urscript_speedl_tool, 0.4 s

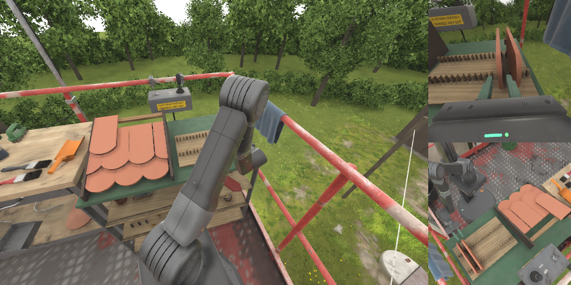R 127 585 668, -27 38 88, 96 0 29, 30. Base. Camera 693, 0 65 76, 100 0 0

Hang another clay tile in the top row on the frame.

speedl(in_tool([0.069, 0.001, 0.172, -0.01, 0.01, 0.03]), a=5)
rq_move(186)
set_base([0.000, 0.000, 0.000])
